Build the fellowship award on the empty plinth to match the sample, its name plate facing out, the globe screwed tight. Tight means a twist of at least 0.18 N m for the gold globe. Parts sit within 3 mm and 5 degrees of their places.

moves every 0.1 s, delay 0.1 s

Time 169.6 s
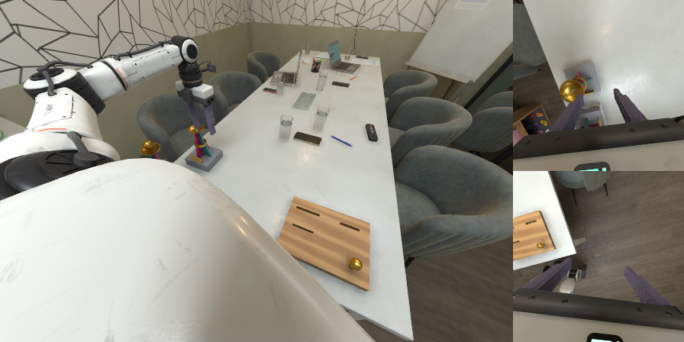C547 R628564237500600500567500425128e607516168 L447595401499600501586501449074e405533338 E548547

L541509463499495499500
L540510463499496499500
L541510464499496499500
L541510464499496499500
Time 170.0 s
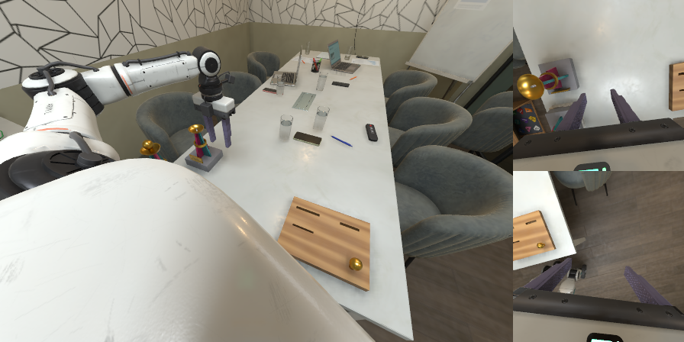C547 R628564237500600500567500425128e607516168 L467599382499600501589501455059e407535339 E548547

L541511464499496499500
L540511464499495500500
L540510463500495500500
L540510464500496500500e527519512
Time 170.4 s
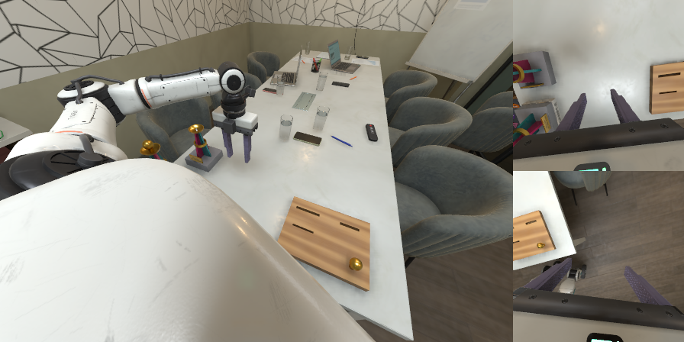C547 R628564237500600500567500425128e607516168 L483603368500600500592500461059e413542343 E548547

L540510464499496499500
L540510464499496499500
L540510464500496500500
L540510464500496500500
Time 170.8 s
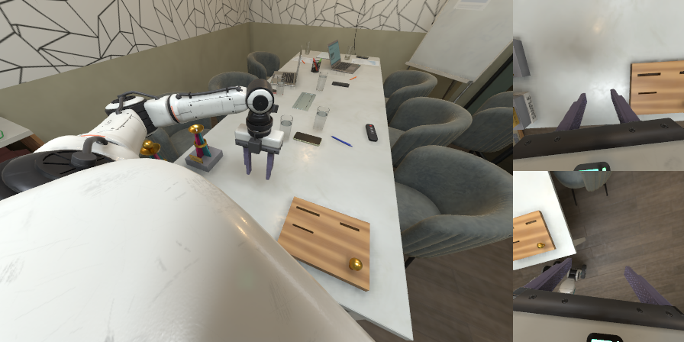C547 R628564237500600500567500425128e607517168 L501608352500600500594500467059e427551348 E548547

L540510464500495499500
L540510464500495499500
L540509464499496499500e546510500
L540510464499496500500e546504499
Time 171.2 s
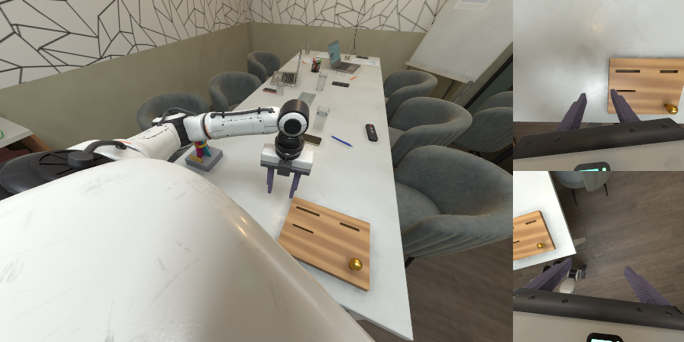C547 R628564237500600500567500425128e607517168 L519612336500600501597500474059e447562349 E548547

L540510464500496500500e547500497
L540510464500496499500e547502492
L540510464500496499500e545507487
L540510463499496499500e545509482
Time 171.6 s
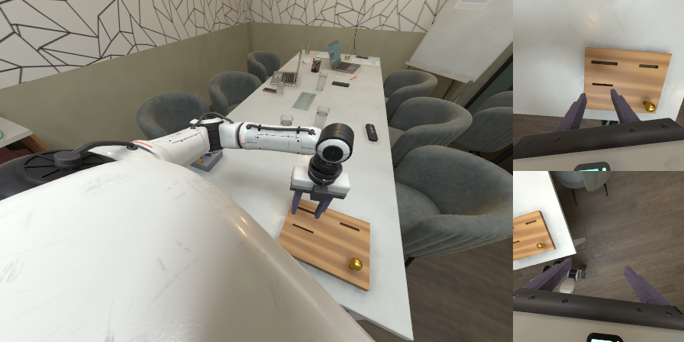C547 R628564237500600500567500425128e607516168 L537617320499600500598501480059e468563348 E548547

L540509464500495499500
L540510464500495499500
L540510464500496499500
L537509467500496499500
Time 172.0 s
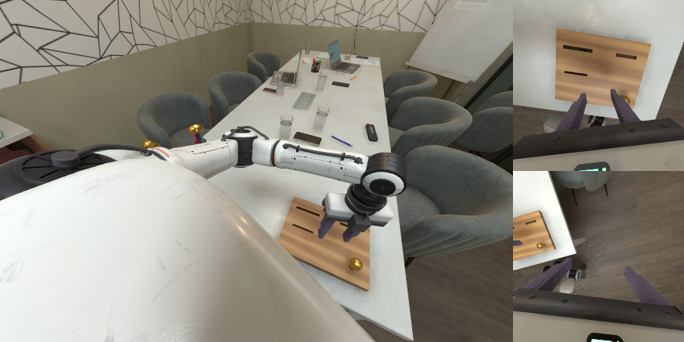C547 R628564237500600500567500425128e607516168 L554621304499600500599501487059e489566338 E548547

L530507473500497499500
L521505482500498499500
L511503491
L504501497
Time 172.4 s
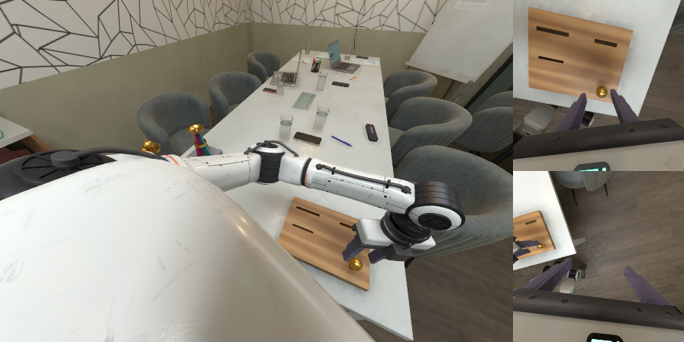C547 R628564237500600500567500425128e607516168 L568625292499600500600501492059e502567327 E548547

hold
hold
L500508499
L500517499499500499500
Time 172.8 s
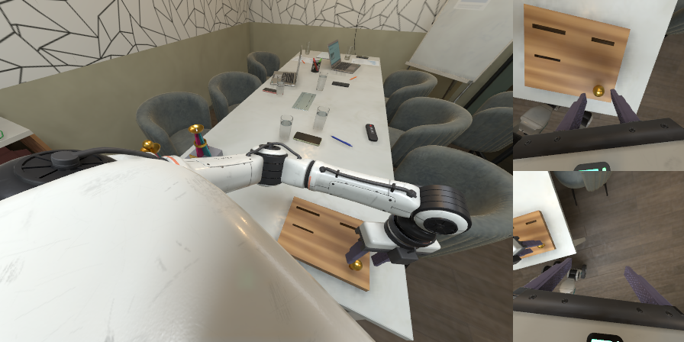C547 R628564237500600500567500425128e607517168 L569625291500600500600500492059e503568326 E548547

L500523499e496507499
L501525500
L501518500
L500508500
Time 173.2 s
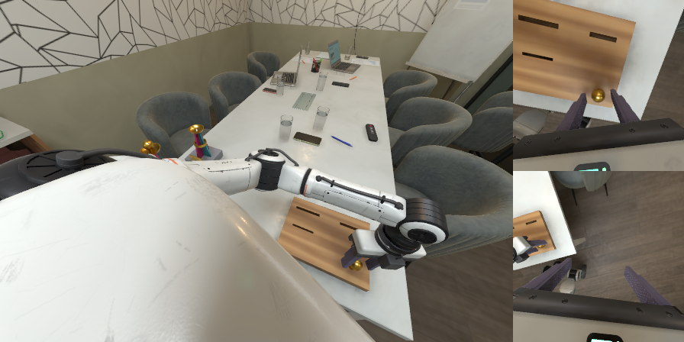C547 R628564237500600500567500425128e607517168 L569635291500600500600500492059e502571325 E548547

hold
hold
L500500500500500500460
L500501500500500500460
L500501500500500500460
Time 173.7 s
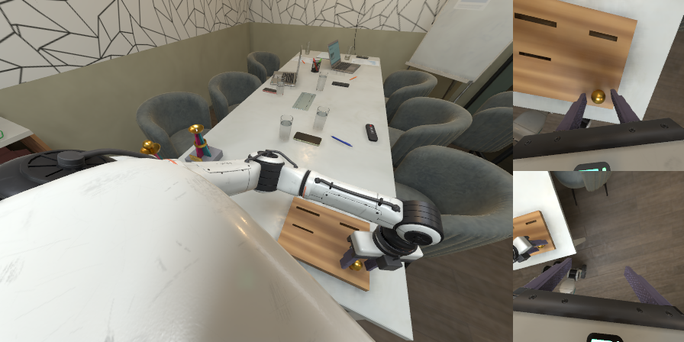C547 R628564237500600500567500425128e607517168 L569636291501600500600499492059e501572325 E548547

hold
L500500500500500500460
L500500500500500500467
hold
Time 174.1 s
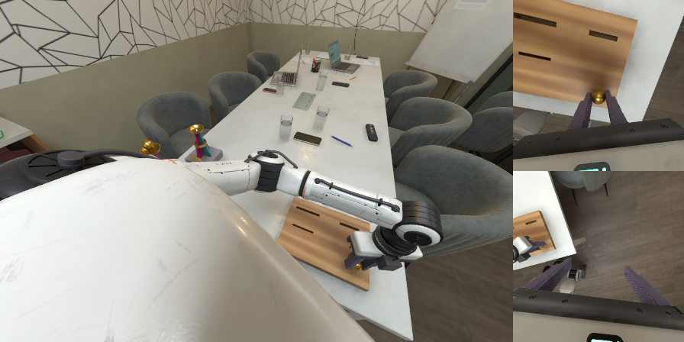C547 R628564237500600500567500425128e607517168 L569637291501600500600499492032e501572325 E548547

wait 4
L500492500
L499483501500499500500
L492476507500497500500
L483474515500493500500
L473478525500489501500
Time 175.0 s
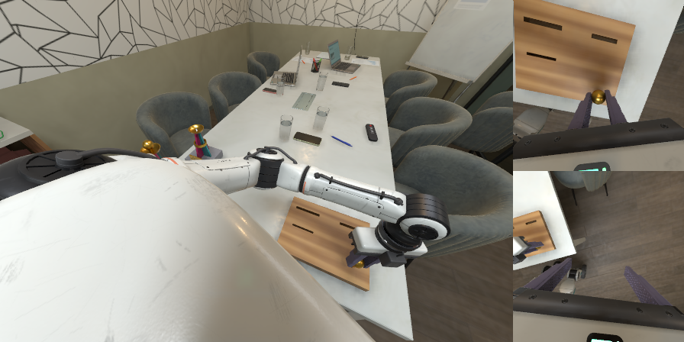C547 R628564237500600500567500425128e607517168 L567630292501600500600499495032e500570327 E548547

L465484532500486501500e467497527
L462488534500484501500e462495528
L461488535500483501500e460487529
L461489535500483501500e458485526
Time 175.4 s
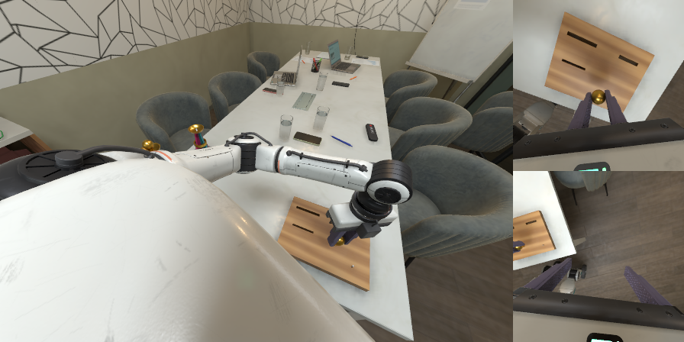C547 R628564237500600500567500425128e607517168 L553622305501600500599499515032e486568338 E548547

L461489535499484501500e456489520
L461489535499484501500e455491515
L461488535500483501500e455490512
L461488535501483501500e455488510
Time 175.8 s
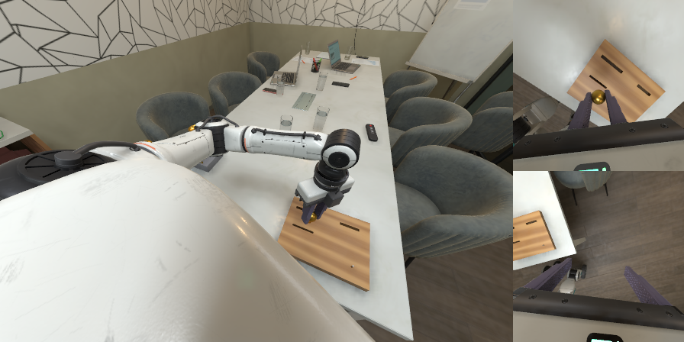C547 R628564237500600500567500425128e607517168 L536617321501600499592499539032e466563348 E548547

L461488536500484501500
L461489535500484501500
L461489535500484501500
L461488535500484501500
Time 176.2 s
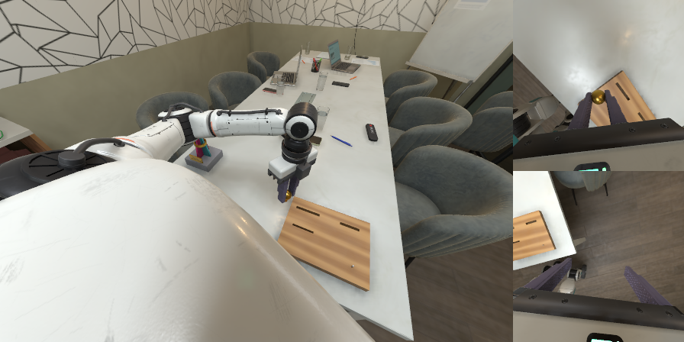C547 R628564237500600500567500425128e607516168 L519611336501600500579499562032e445557351 E548547

L461488535500483501500
L461489535500483500500
L462488536500484500500
L461488536501484501500
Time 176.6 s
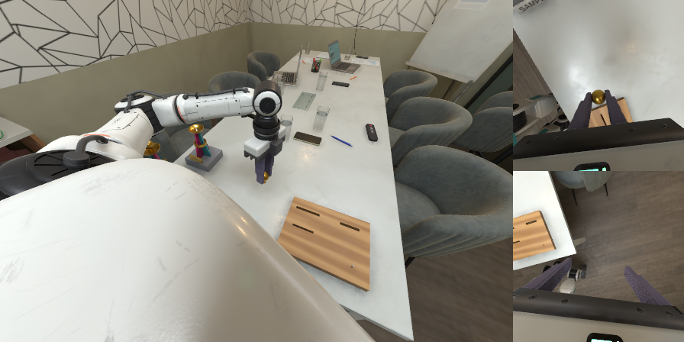C547 R628564237500600500567500425128e607516168 L501606352501600500561500580032e426549348 E548547

L461488535501484501500
L461488535500484500500
L461488535500484500500
L461488535501483501500
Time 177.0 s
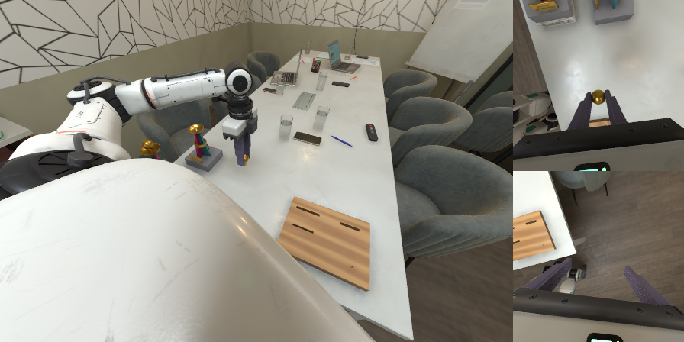C547 R628564237500600500567500425128e607516168 L484601368501600500539500592032e413540343 E548547

L462488535501483501500
L462488535500484500500
L461488536500484500500
L461489535501484501500
